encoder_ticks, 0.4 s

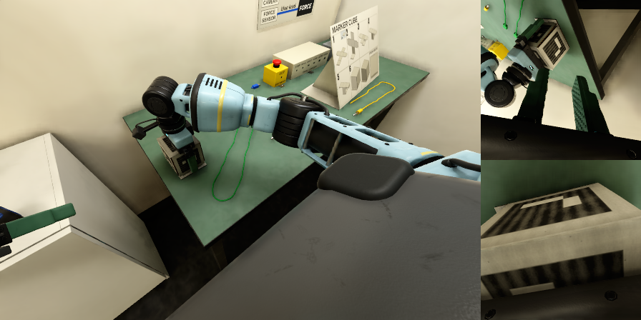R joints 100 22 -67 74 67 -98 -44, 606 -148 783, 0 0 -100, 100 1 0, 110. L joints 152 56 -123 131 -96 23 -129, 473 103 947, 36 -69 -62, 57 70 -44, 27. Torso joints 336. Base. Camera 197 -48 1231, 50 -39 -77, -62 -78 0
3190,2299,1284,2894,2810,935,1551,110,3779,2683,646,3537,957,2311,581,27,336,0,0,2048

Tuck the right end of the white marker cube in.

3218,2301,1299,2912,2824,895,1569,110,3779,2683,646,3537,957,2311,581,27,336,0,0,2048
